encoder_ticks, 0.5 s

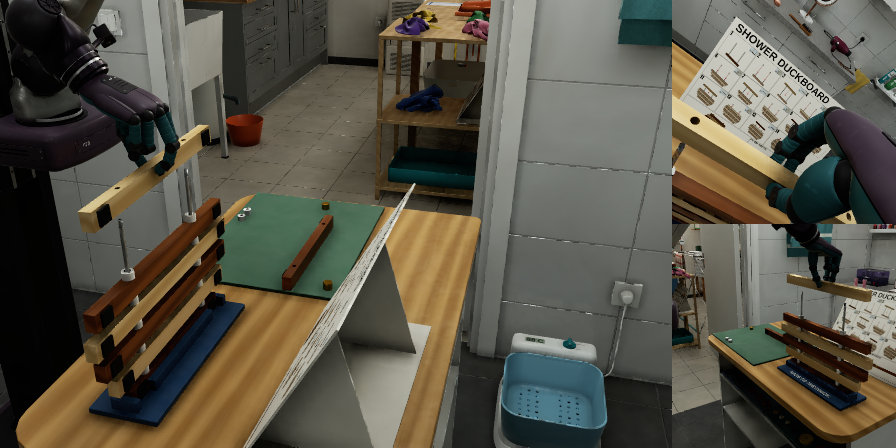R joints 10 41 -62 89 84 70 -94, 500 -347 333, 12 1 -99, 99 1 12, 13, tips 15 32 124, 24 60 125, 6 61 125, -10 42 56, -22 42 51. Torso joints 752. Base. Camera 1011 -1160 689, -26 86 -44, 96 28 0
2159,2518,1344,3060,3002,2840,984,13,15,32,124,24,60,125,6,61,125,-10,42,56,-22,42,51,752,0,0,2048

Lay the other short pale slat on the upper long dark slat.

2157,2527,1344,3063,2999,2830,983,0,16,48,119,22,53,123,6,53,121,-10,42,56,-21,41,51,752,0,0,2048
